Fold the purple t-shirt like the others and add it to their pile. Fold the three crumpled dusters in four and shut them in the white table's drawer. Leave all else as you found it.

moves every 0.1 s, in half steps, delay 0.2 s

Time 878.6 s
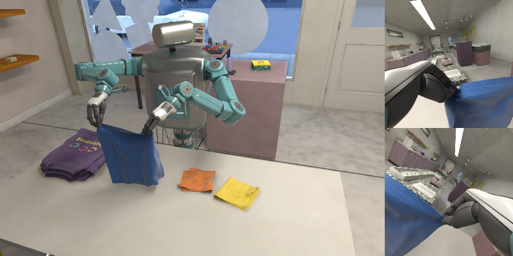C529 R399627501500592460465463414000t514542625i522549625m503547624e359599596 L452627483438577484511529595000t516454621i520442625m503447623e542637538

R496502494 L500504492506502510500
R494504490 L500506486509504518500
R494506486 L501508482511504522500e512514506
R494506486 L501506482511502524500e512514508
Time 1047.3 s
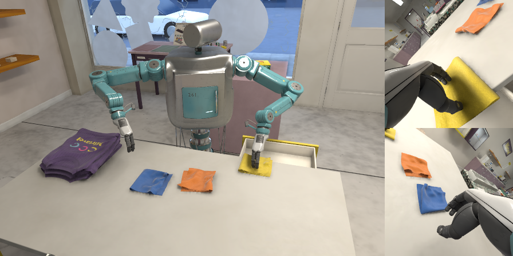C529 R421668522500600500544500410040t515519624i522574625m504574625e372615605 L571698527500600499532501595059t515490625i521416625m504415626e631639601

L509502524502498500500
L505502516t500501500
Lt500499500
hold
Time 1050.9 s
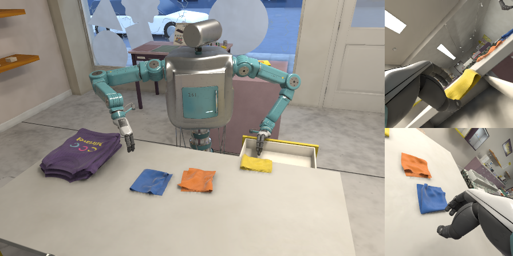C529 R421668522500600500544500410040t515519624i522574625m504574625e372615605 L580701551475564428521577561050t515486624i521420626m504421625e636636631

L494506492t500503500i500497500m500497500
L494508492t500504500i500496500m500496500
L494506492t500502500i500498500m500498500
L496506494t500505500i500496500m500496500
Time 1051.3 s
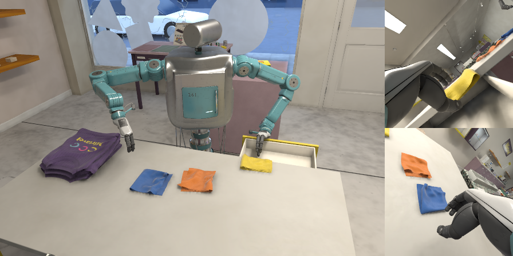C529 R421668522500600500544500410040t515519624i522574625m504574625e372615605 L579702550475564428521577561055t515488624i521418626m504418625e636638631

L496508492t500503500i500498500m500498500
L494508492t500505500i500495500m500495500
L492506490
L493504484
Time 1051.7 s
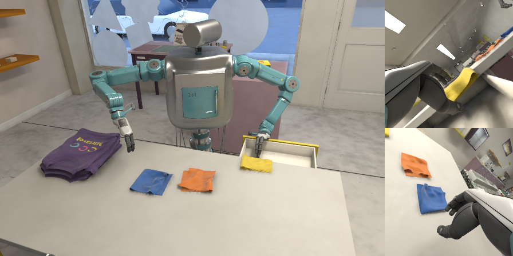C529 R421668522500600500544500410040t515519624i522574625m504574625e372615605 L578703549475564428521577561061t515491624i521415626m504415625e635640630

L493504478
L491504476
L491502476
L493500476
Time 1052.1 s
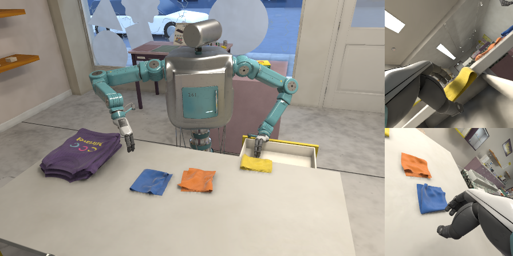C529 R421668522500600500544500410040t515519624i522574625m504574625e372615605 L576704544475564428521577561067t515494624i521412626m504412625e633644629

L493500478
L493500480
L493498480
L495496480
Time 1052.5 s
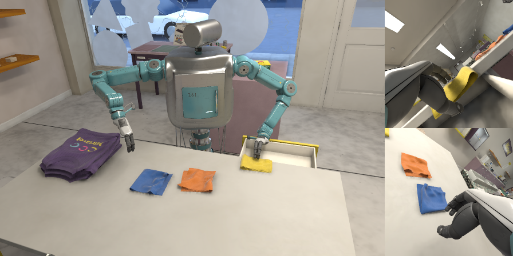C529 R421668522500600500544500410040t515519624i522574625m504574625e372615605 L574704540475564428521576561067t515494624i521412626m504412625e631647628

L495498482
hold
L498500496
hold
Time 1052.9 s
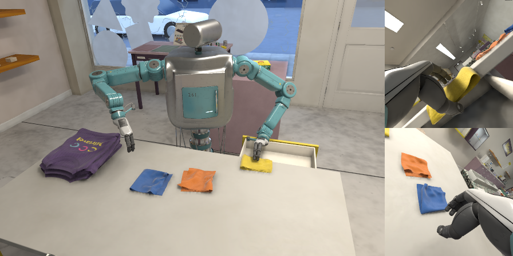C529 R421668522500600500544500410040t515519624i522574625m504574625e372615605 L573704536475564428521577561067t515494624i521412626m504412625e631648627

hold
L500500502t500498500i500502500m500502500
L500498502t501494500i500503500
L502496502t500498500i500501500
L502496502t500496500i500504500m500505500
Lt500497500i500504500m500505500
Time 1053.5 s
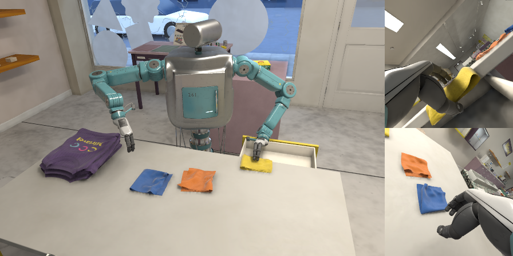C529 R421668522500600500544500410040t515519624i522574625m504574625e372615605 L573704536475564428521576561062t515491624i521414626m504413625e631648627

L500496502t500496500m500505500
L500496502t500496500i500504500m500504500
L500496502t500493500i500505500
L502498502t500499500i500502500
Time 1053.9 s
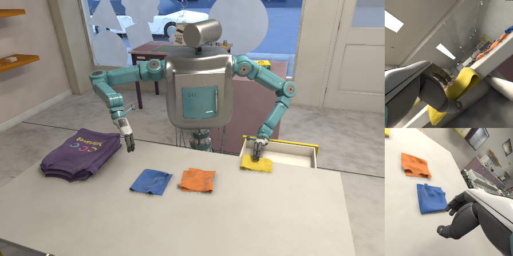C529 R421668522500600500544500410040t515519624i522574625m504574625e372615605 L573703536475564428521576561056t515488624i521418626m504418625e631648627

L502498502t500496500i500505500m500505500
L502498502t500496500m500502500
L500496502t501486498i500510499m500505499
L500496504t500497500i500504500m500504500
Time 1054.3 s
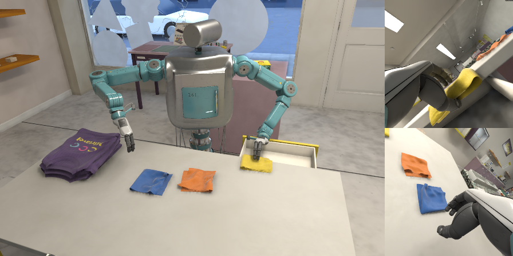C529 R421668522500600500544500410040t515519624i522574625m504574625e372615605 L574702537475564428521576561046t515484625i521423626m504423625e631647627

Lt500497500i500504500m500503500
L502498504t500489497i500509498m500506499
L502498504t500497500i500504500m500504500
L502498504m500504500
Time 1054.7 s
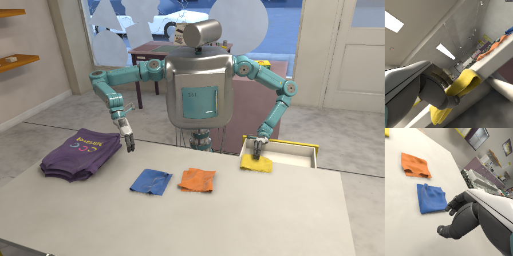C529 R421668522500600500544500410040t515519624i522574625m504574625e372615605 L574702538475564428521576561035t515477624i521429625m504427625e632646627

L502498504t500496500i500503500
L502500504t502480494i500514496m500506498
L502500504t502475491i500517494m500508497
L502500504t499503502i500499501m500503501
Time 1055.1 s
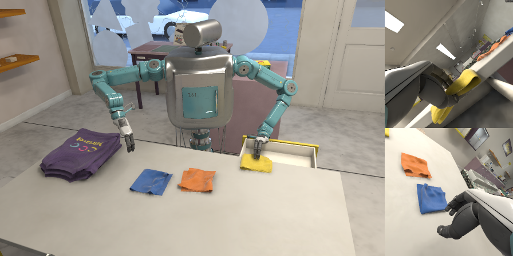C529 R421668522500600500544500410040t515519624i522574625m504574625e372615605 L574701539475564428521577561022t516470623i521435625m504431625e632645628

L502500504t499512504i500494502m500501502
L502500504i500494502m500501502
L502498504t500497500i500502500m500501500
L502498504t502480494i499512497m500505498
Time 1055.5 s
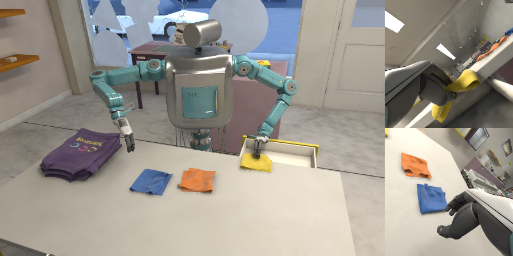C529 R421668522500600500544500410040t515519624i522574625m504574625e372615605 L575701539475564428521576561017t515468624i521437625m504436625e633645628

L502498504t503468487i499520493m500509496
L500498506t503471486i499519492m500510496
L500502506i499519492
L502502506m500508497
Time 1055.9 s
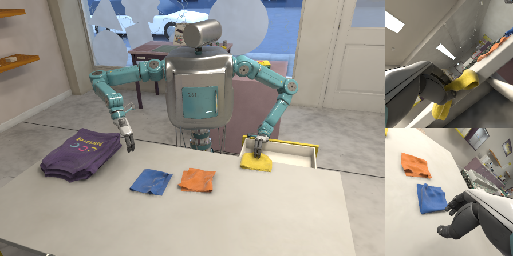C529 R421668522500600500544500410040t515519624i522574625m504574625e372615605 L575700540475564428521577561004t516459622i521441624m504440624e633644628

Lt503475487
Lt504474487i501520492m501508497
L500502502i501521491
Lm501509496
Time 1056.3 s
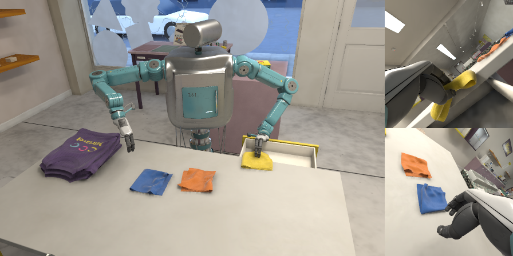C529 R421668522500600500544500410040t515519624i522574625m504574625e372615605 L575700541475564428521577561003t515459622i519441624m504442624e633643629

Lt502473486
hold
hold
hold
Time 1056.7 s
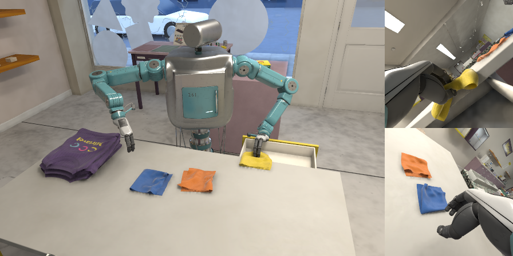C529 R421668522500600500544500410040t515519624i522574625m504574625e372615605 L575701541475564428521576561003t517459622i524442624m505441624e633643629

L504502508506500496500
L507504516512500494500
L507506520514500494500
L507506522514500496500
L507508522514500496500
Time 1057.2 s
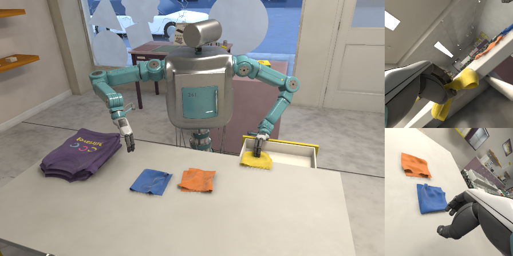C529 R421668522500600500544500410040t515519624i522574625m504574625e372615605 L576701544477569432523572565003t517459622i524442624m505441624e635641629

L507510520514500494500
L505512518516500495500
L505514518518500495500
L505518518518502495500
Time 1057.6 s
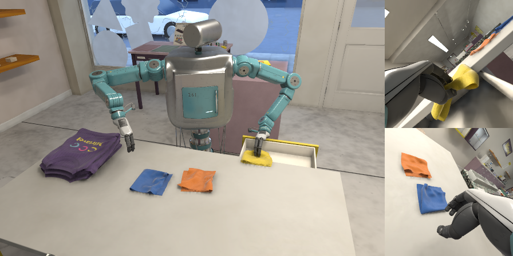C529 R421668522500600500544500410040t515519624i522574625m504574625e372615605 L578704549480578441525563574003t517459622i524442624m505441624e637635629

L505520516518502493500
L505520516518500493500
L505518516518500495500
L506516514516500495500t502472486
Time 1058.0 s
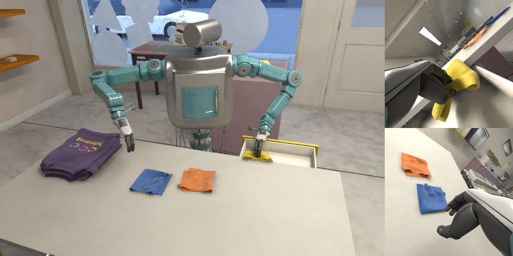C529 R421668522500600500544500410040t515519624i522574625m504574625e372615605 L579708553483585450528552580003t517460622i524443624m505441624e638632629

L506516514514500494500i496519492
L506516514512500496500m500510496
L504514514514500496500
L504514512514500494500t503471485i497520491
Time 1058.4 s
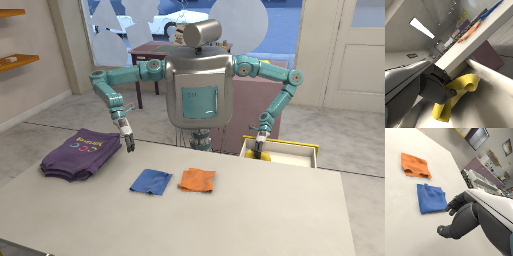C529 R421668522500600500544500410040t515519624i522574625m504574625e372615605 L581712556486591460530542586003t517460623i523443624m505442624e638630628

L506514512512500494500
L506514512512500494500
L504512512514500496500t502469485m499510496
L502508508
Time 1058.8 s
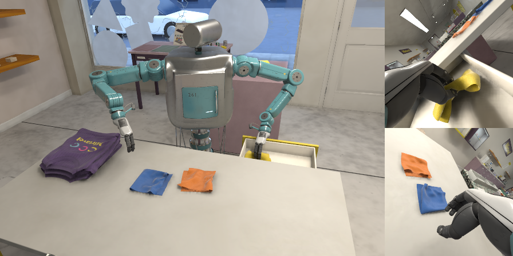C529 R421668522500600500544500410040t515519624i522574625m504574625e372615605 L582715560490595470531531590003t518461623i526445624m505442625e639629627

Lm499511495
Lt502468484
Li493518492
hold
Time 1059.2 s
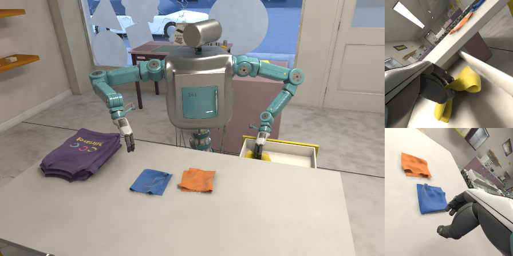C529 R421668522500600500544500410040t515519624i522574625m504574625e372615605 L582716561491596474532528591002t518461624i527445624m503443625e639629627

Li494520491
Li498522490
hold
Lt504468484
hold
hold
Lm502510496
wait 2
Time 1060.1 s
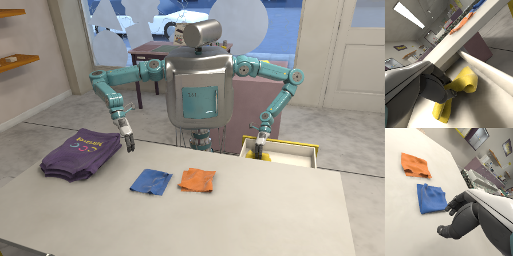C529 R421668522500600500544500410040t515519624i522574625m504574625e372615605 L582716561490596474532528591002t515460624i521443625m503444624e639629627

Lm500510495
hold
hold
L500504500504500498500
L502508500508500496500
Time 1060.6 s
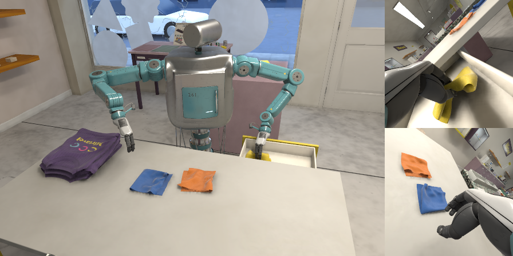C529 R421668522500600500544500410040t515519624i522574625m504574625e372615605 L582716561491596474532528591002t516461624i521443625m504444625e639629627

L502510498510500496500
L500512498512500496500
L500512498512500496500
L502510500512500496500
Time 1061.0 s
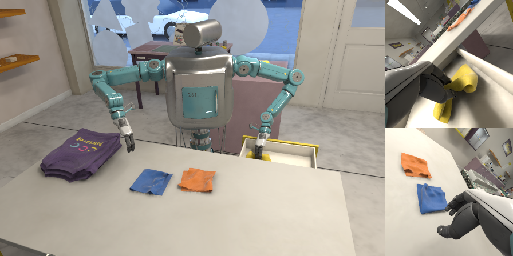C529 R421668522500600500544500410040t515519624i522574625m504574625e372615605 L582719561493598481532520592002t516461624i521444625m504444624e639630626

L502510500510500496500
L500510502508500496500t504467483
L500508502506500498500
L500506502506500498500
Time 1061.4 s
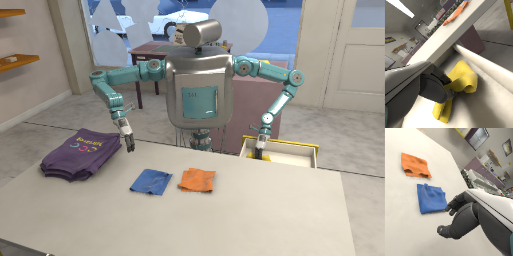C529 R421668522500600500544500410040t515519624i522574625m504574625e372615605 L583721561495599488533513594002t516461624i521444625m504444624e638631624

L502506502506500498500
L502508502506500498500
L502508502506500498500
L502508502506500498500
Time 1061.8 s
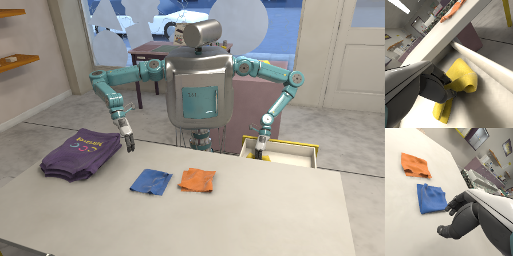C529 R421668522500600500544500410040t515519624i522574625m504574625e372615605 L583722562497600492533508594002t516461624i521444625m504444624e638632623

hold
hold
hold
hold
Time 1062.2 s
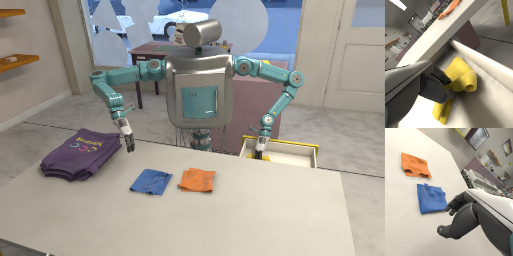C529 R421668522500600500544500410040t515519624i522574625m504574625e372615605 L583723562498600495533506594002t516461624i521444625m504444624e638632623

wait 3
Lt504469485i499521491
L500504502502500498500t502481492i500513495m500505498
Lt500498499i500502499m500499500
L500502500t500504500i500498500m500497501
L502502500502500500500t499507500i500493500m500494500
Lt499505500i500495500m500496500
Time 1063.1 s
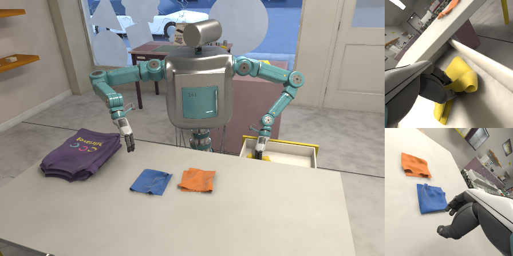C529 R421668522500600500544500410040t515519624i522574625m504574625e372615605 L583723562498600496533505594005t515463624i521443625m504442625e638632622

L500500500502500498500t500507500i500493500m500494500
Lt500503500i500497500m500497500
Lt500505500i500495500m500495500
L500498500502500500500t500503500i500498500m500497500
